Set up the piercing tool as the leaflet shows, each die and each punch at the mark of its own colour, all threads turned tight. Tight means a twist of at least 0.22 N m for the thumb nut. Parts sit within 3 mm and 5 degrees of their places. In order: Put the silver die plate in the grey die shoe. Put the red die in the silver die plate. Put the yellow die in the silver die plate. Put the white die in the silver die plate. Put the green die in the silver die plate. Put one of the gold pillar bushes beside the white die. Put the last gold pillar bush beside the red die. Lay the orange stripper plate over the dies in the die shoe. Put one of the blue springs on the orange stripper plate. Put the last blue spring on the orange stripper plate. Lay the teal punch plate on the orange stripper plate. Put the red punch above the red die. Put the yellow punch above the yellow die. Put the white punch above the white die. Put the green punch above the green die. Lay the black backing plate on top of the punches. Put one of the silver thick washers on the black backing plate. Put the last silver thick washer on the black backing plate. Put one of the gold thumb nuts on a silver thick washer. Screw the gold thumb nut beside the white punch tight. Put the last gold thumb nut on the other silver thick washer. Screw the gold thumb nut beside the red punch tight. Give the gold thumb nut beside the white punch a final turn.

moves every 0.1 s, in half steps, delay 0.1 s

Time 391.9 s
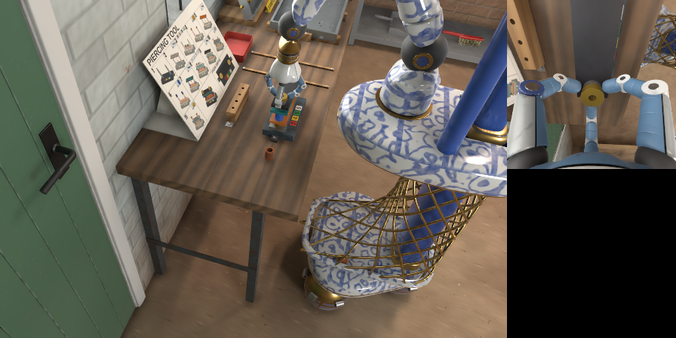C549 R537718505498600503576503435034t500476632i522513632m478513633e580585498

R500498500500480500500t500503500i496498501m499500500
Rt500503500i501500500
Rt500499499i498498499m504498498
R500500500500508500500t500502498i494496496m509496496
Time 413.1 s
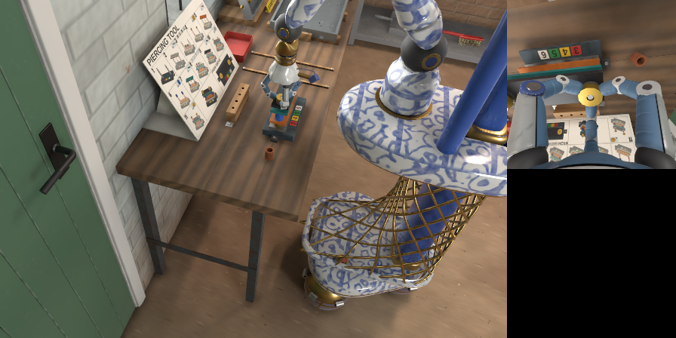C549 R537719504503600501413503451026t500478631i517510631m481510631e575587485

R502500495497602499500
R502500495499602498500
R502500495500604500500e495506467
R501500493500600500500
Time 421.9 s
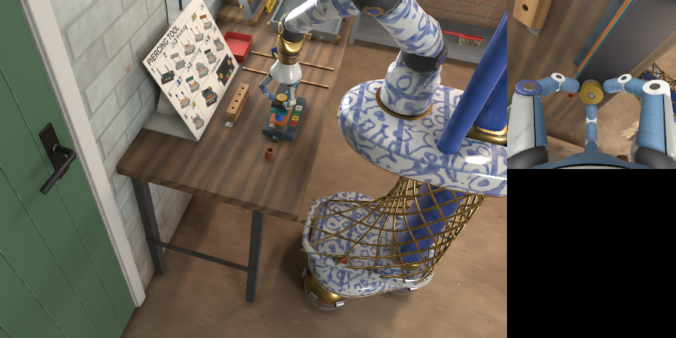C549 R537718505498600501600503491039t500472632i523514632m476514632e569602450

R500498500499392503500
R501498502501392502500
R500498500501392502500e507480536
R498498501501392502500
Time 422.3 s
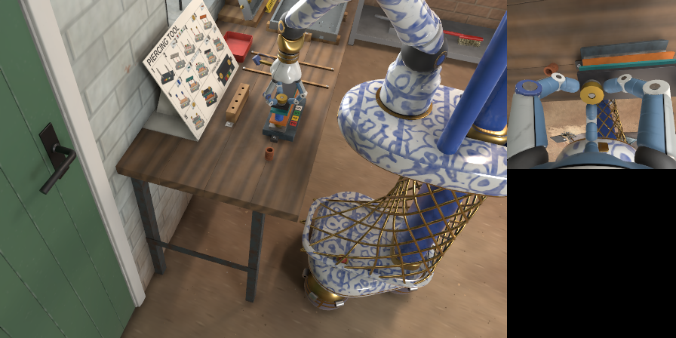C549 R537718505497600499573503568039t500472632i523514632m476514632e570596460

R498500501501392502500
R501500502500392500500
R501498502500392500500
R500498500499392503500
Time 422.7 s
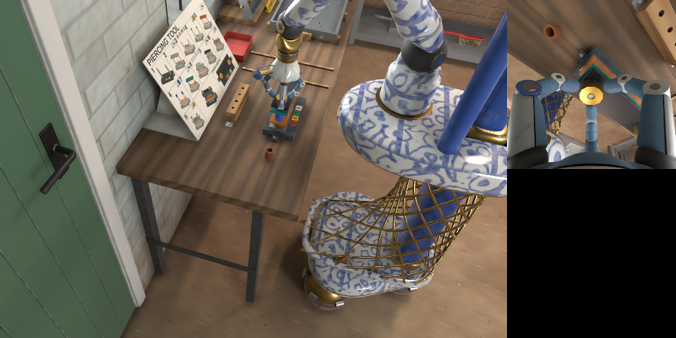C549 R537718505500600498499502600039t500472632i523514632m476514632e571592468

R500498500499392503500e505490528
R498498501500412500500
R500500500500456500500
hold
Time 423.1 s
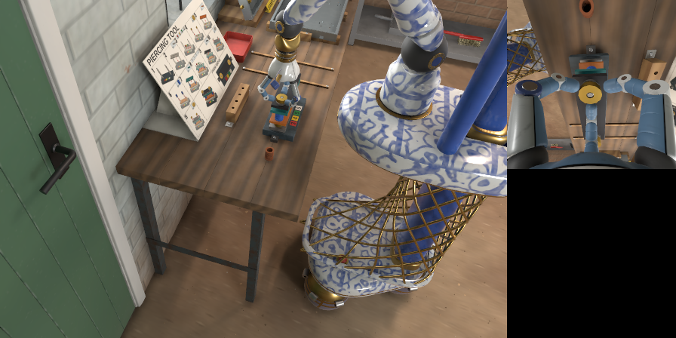C549 R536718505501600497433503575039t500472632i523514632m476514632e573589475

hold
hold
Rt500505500i496497500m504498500
R500500500500502500500
Rt500505500m504498500
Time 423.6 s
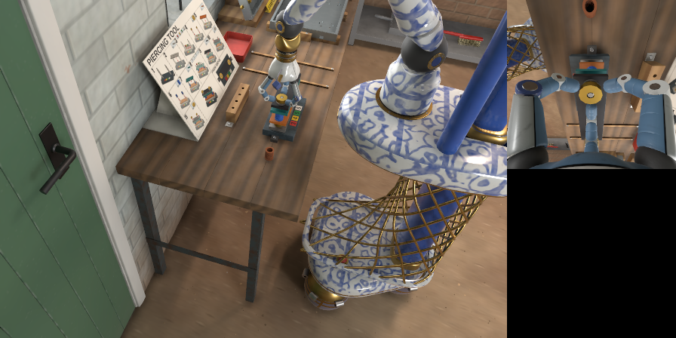C549 R537718505501600497434503575035t500475632i522513632m478513633e573589475

Rt500498500i496498500m504498500
Rt500502498i496498498m505497497
R498500501500504500500t500509495i488493492m513492492
R500500500500522500500t500516491i481489485m519488485
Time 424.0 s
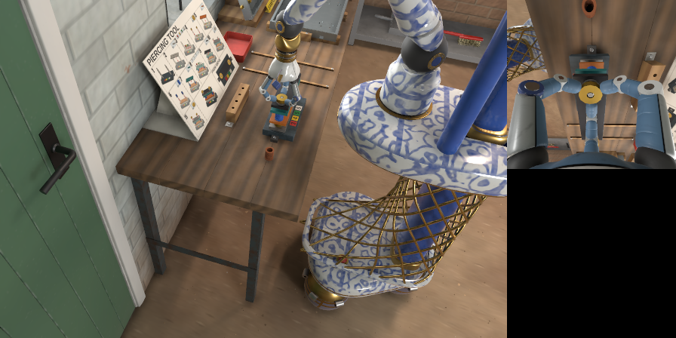C549 R537718505501600497434503575030t500475632i519511632m480512632e573589475

R500498500500542500500t500516491i481489485m520488484
R500498500499552498500m519487484
R499498498499552498500i480491485m518485484
R499498498500552500500i479493486m516483485
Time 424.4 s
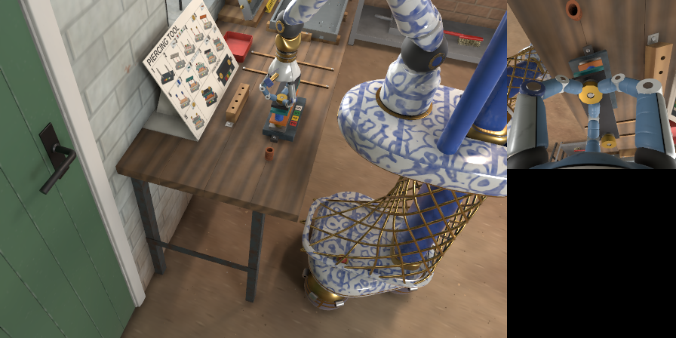C549 R537718505501600497461503592028t500477632i520507631m484515632e572590473

R499498498500552500500
R499498498500540500500i478494485m516482484
R499498498500526500500
R499498498500520500500i478495485m515481484
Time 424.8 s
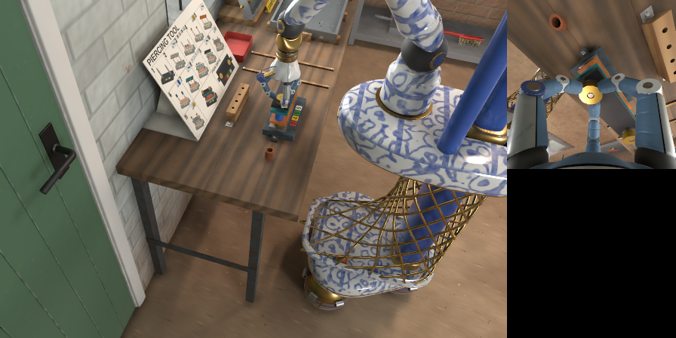C549 R537718505499600497492503600028t500478632i520507631m484515632e572591470

R499498498500518500500
R499498498500518500500
R499498498499520498500i477496485m515479484
R500500500500496500500
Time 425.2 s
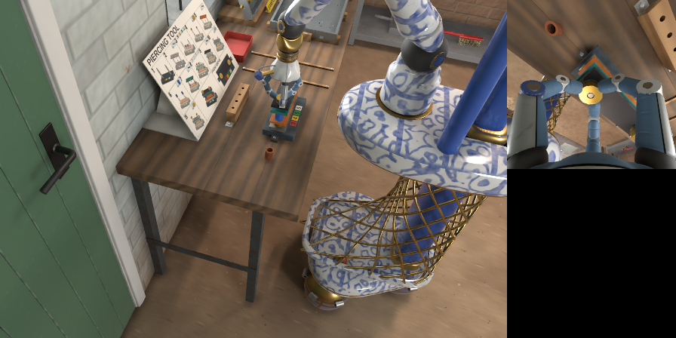C549 R537718505499600497505503600028t500478632i520507631m484515632e572591469

hold
hold
Ri478497486m515479484
hold
R502500499500504500500
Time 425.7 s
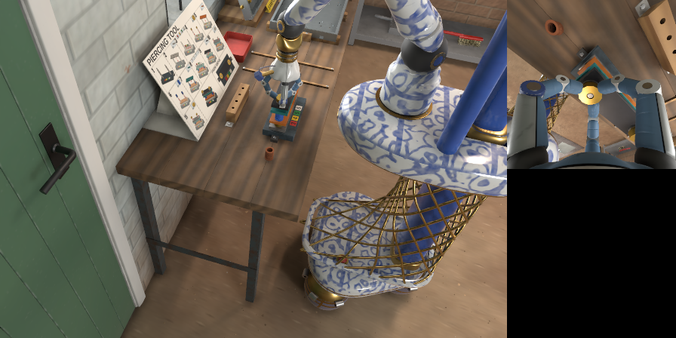C549 R536718505499600498500502600027t500478632i519508631m482514632e572591469

R502500499500508500500t500515490i478497486m515478483
R502500499500512500500
hold
Ri477498486
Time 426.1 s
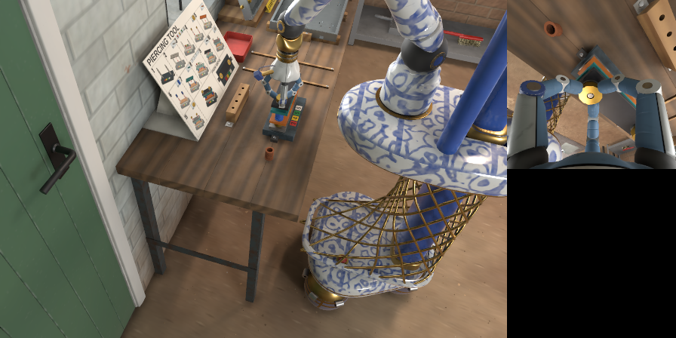C549 R537718505499600498505502600028t500478632i519507631m482514632e572591469

hold
Ri477499486m515477482
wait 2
Rt500508496i488498494m509487492
Rt500501500i499500500m501500500
Rt500499500i501500500m499500500
Rt500498500i501501500m498501500
R500500500t500498500i501501500m498500500
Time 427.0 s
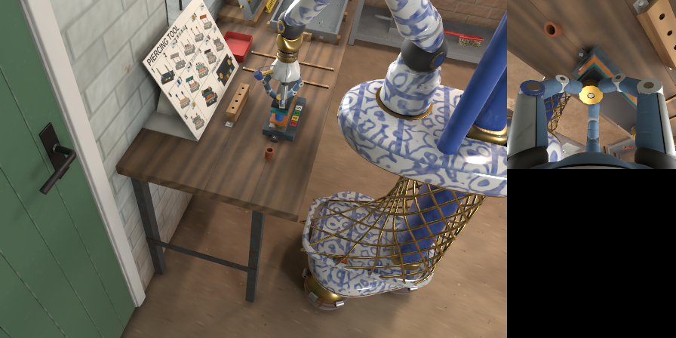C549 R537718505499600498505502600030t500477632i521507632m482515632e572591469

Rt500497500i501502500m498501500
Rt500496500i502502500m497501500
Rt500498500
Rt500499500i502502500m498500500
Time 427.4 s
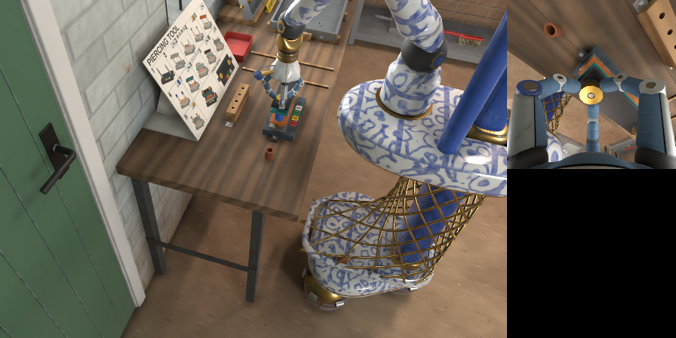C549 R537718505499600498506502600035t500473632i522509632m480515632e572591469

Ri501503500m498499500
Ri501503500
Rm498499500
Ri500502500
hold
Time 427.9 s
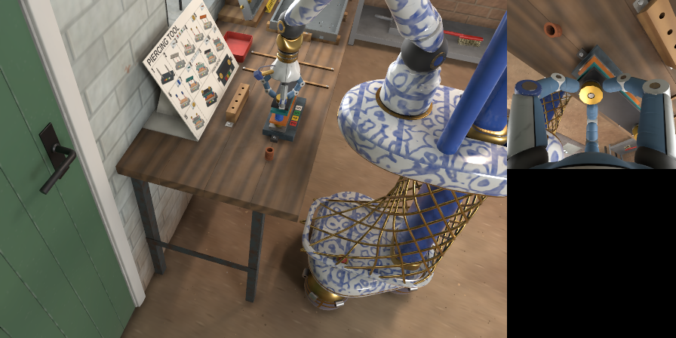C549 R537718505499600498506502600039t500472632i524513632m476514632e572591469

R500500500500476500500
R500500500500432500500
R499498503501402502500
R499498503499392503500
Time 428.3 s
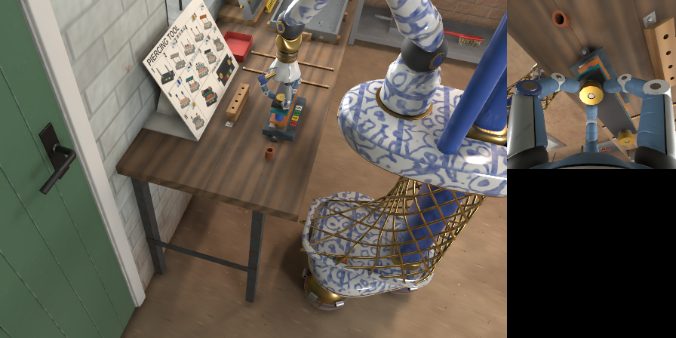C549 R537718505500600498462502593040t500472632i524514632m476514632e573590473

R500498500501392502500
R498498501501392502500e505494522
R500490500500418500500
R500474500500462500500
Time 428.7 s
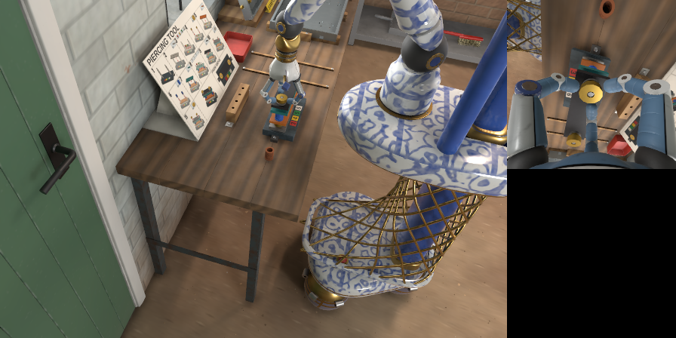C549 R537718505501600498411502546040t500472632i524514632m476514632e574588478

R504462509500482500500t500497500i503502500m497501500
R509458527500478500500
R516470548500466500500
R523488571501452502500
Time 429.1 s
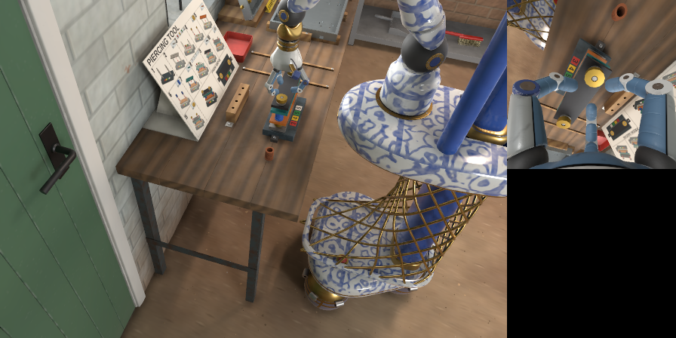C549 R538710509501600498404502526045t500470632i526515632m474515632e579584480

R529500585501444502500
R532504591503442501500
R529504585503444503500
R525504576503450503500
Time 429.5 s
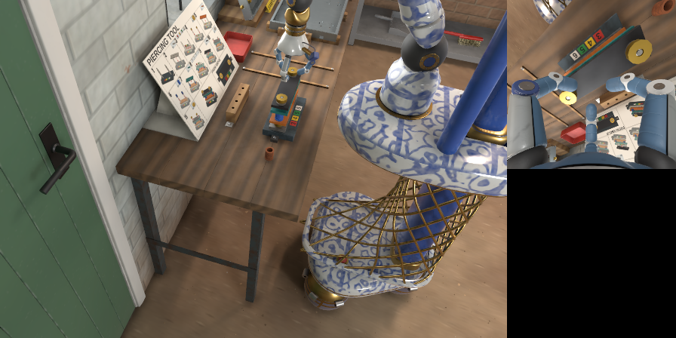C549 R544710527501600499401501484046t500469632i527516632m473515632e581583491

R520508559503460501500
R512514538500474500500
R506512519500488500500
R503506507
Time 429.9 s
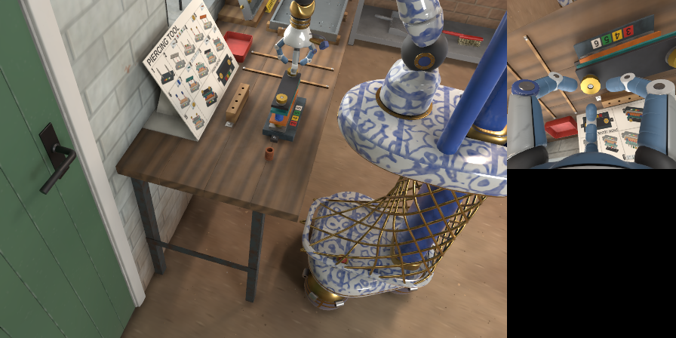C549 R548712539500600499409500459046t500469632i527516632m473515632e581585500

hold
hold
hold
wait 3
R499512498
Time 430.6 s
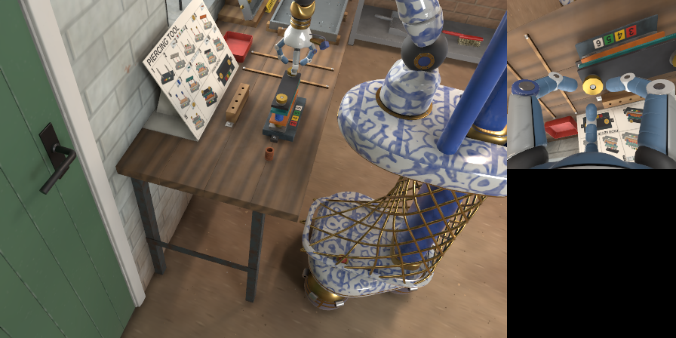C549 R548712539500600500409500459046t500469632i527516632m473515632e581585501

R497524497
R497528497
R497524499503498501500
R500514500
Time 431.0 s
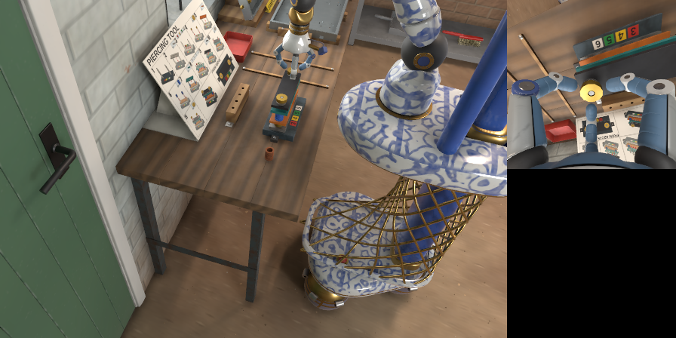C549 R548717539500600500409500459046t500469632i527516632m473515632e578587502

R502504499500500500500
R500500500
hold
Rt500501500i498499500m502499500
Rt500507500i493496500m507496500
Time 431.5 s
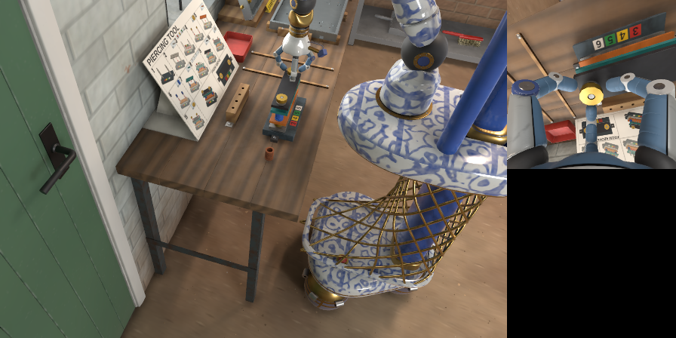C549 R548718539500600500409500458046t500469632i527516632m473515632e577588503

R500500500500502500500t500510500i490494500m510495500
Rt500505500m504498500
Rt500503500i496498500m504498500
Rt500501499i497498498m505497497
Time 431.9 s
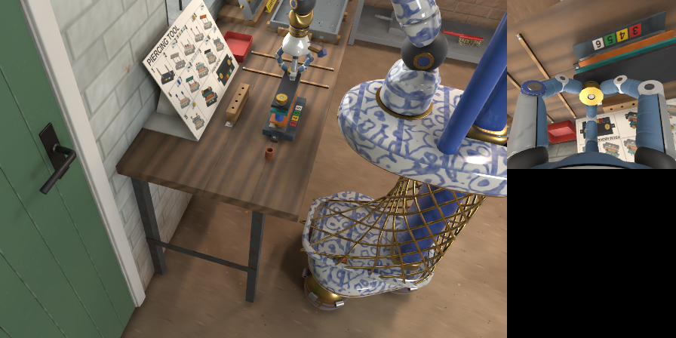C549 R548718539500600500409500459030t500477632i519511633m479512633e576588503

R501500502500504500500t500507495i489494492m513492491
R500500500500522500500t500510493i485491488m516490488
R500498500500542500500
R502498499500550500500t500511494i483492489m516490489
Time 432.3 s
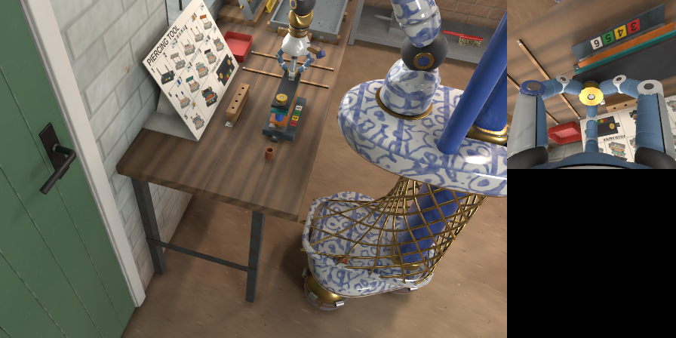C549 R548719539500600500405500470027t500478631i519509631m482512631e576588502

R502498499498552501500t500512493i480492487m517488487e489504483
R501496497498554501500t500513492i478491485m518486485
R501498497500554500500
R501498497500552500500i478492485
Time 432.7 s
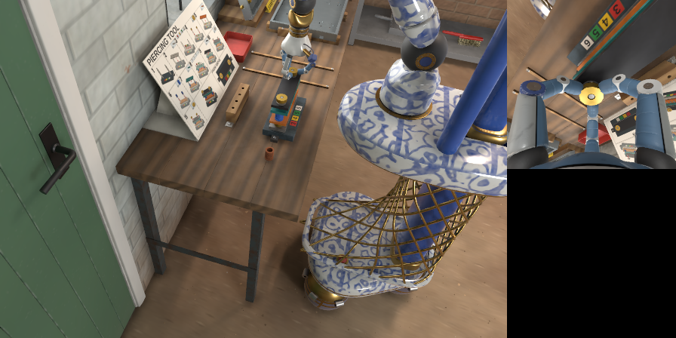C549 R548719539500600500400500510027t500478631i519509631m483512631e574589499

R501496497500550500500
R501498497500538500500
R501498497500526500500m517485485
R501496497500520500500
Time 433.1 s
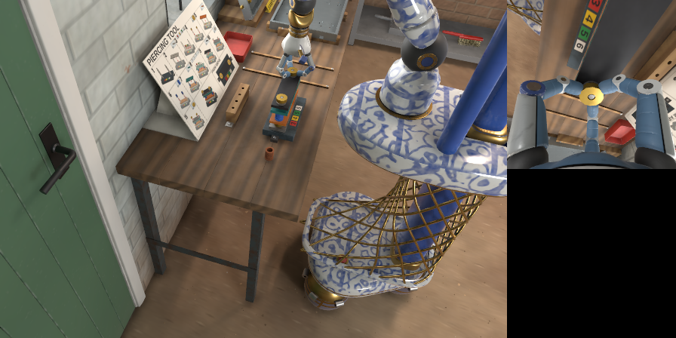C549 R548719539500600500409500540026t500478631i519509631m483512631e572590497

R501498497500518500500
R501498497500518500500
R501498497500518500500
R501498497500518500500
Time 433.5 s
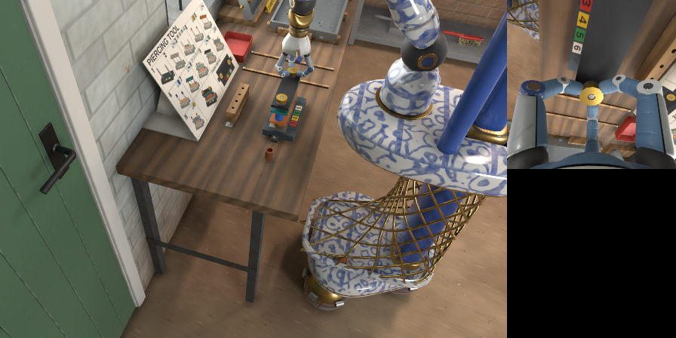C549 R548719539500600500415500552026t500478631i519509631m483512631e571590496

R501498497500518500500i478493485m517484486
R501498497500518500500
R501498497500518500500
R501498497500520500500
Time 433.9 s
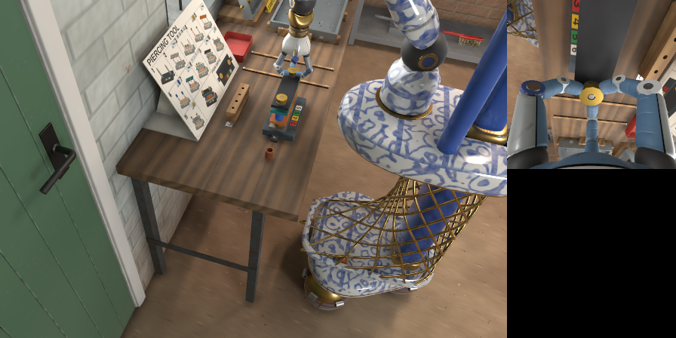C549 R548719539500600500422500563026t500478631i519509631m482512631e570590495

R501498497500522500500
R501498497500532500500
R501498497498544501500m517483485
R501498497498538501500e489506485
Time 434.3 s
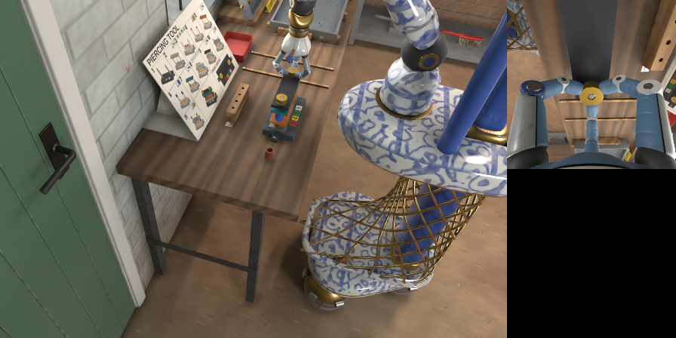C549 R548719539500600501437499578026t500478631i519509631m482512631e570591493

R501498497500526500500
R501498497500520500500i477493484m516483485
R501498497500518500500
R501498497499518498500
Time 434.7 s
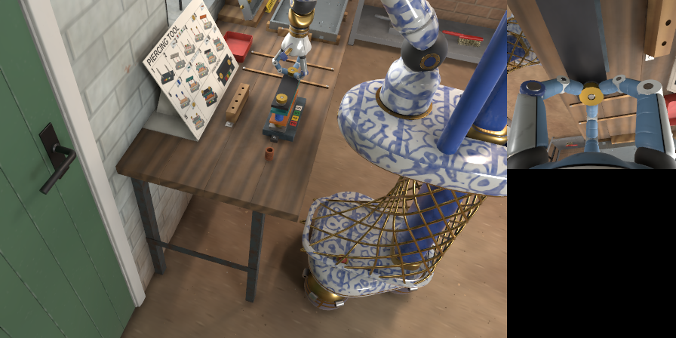C549 R548719539499600500453500588026t500478631i519509631m482511631e568592491

R501498497499520498500
R501498497500520500500
R501498497500518500500
R501498497500518500500
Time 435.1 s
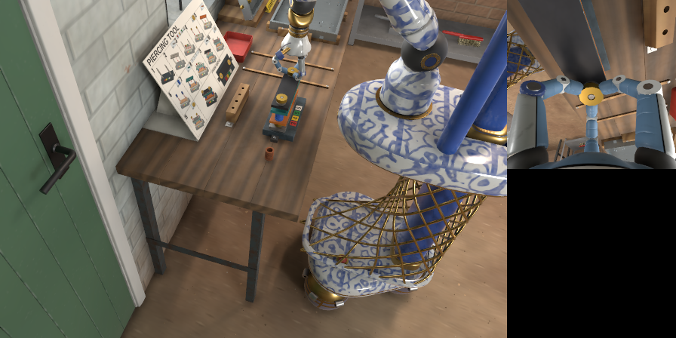C549 R548719539500600500466500594026t500478631i519510631m482511631e567593490

R501498497500520500500
R501498497500520500500
R501498497500520500500
R500500500500498500500i477494484m516483485
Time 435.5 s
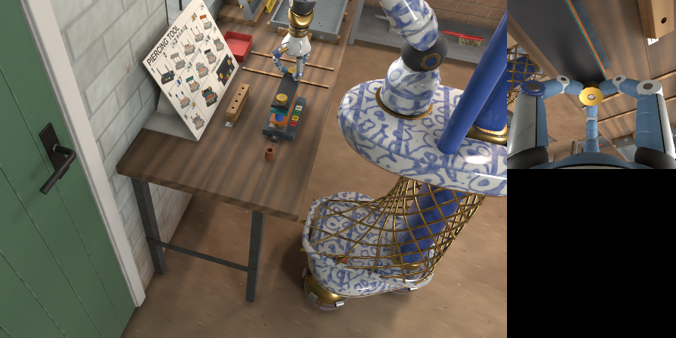C549 R548719539500600500478500598026t500478631i519510631m482511631e566593489

hold
hold
hold
hold
R502498499500506500500
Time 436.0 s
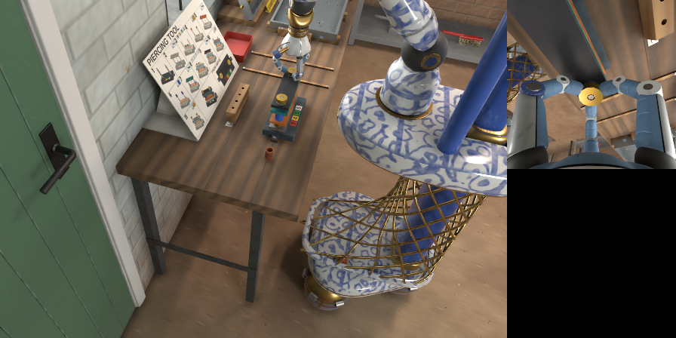C549 R548719539500600500475500597026t500478631i518510631m481510631e566594489

R502498499500510500500
R502500499500508500500
hold
hold
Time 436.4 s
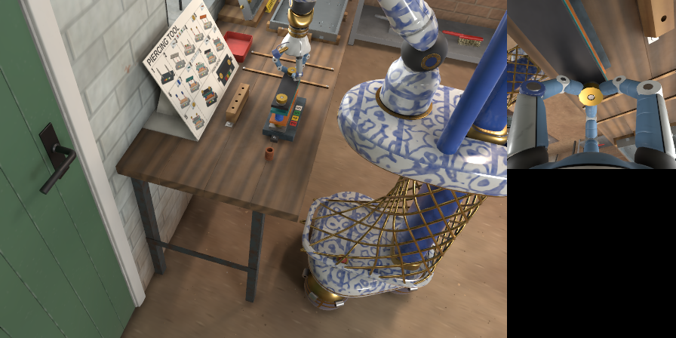C549 R548719539500600500479500598026t500478631i518510631m481510631e566594489

Rt500507497i488496494m510492494
R502498499t500501500i499500500m501500500
Rt500499500i500501500m499500500
Rt500498499i500501499
R500500500t500498499i500501499m498499499
Rt500497499i501501499m498500499
Rt500497500i502502500m497501500
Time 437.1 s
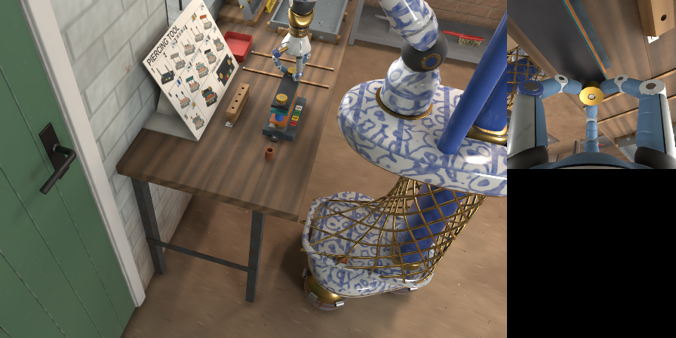C549 R548718539500600500479500598031t500476631i521511631m480512632e566594489

Rt500498500
hold
Rt500500501
Rt500499502i501501501m499501501
hold
Ri501501501
Rm499501500
R500492500t500495501i505503501m495503501
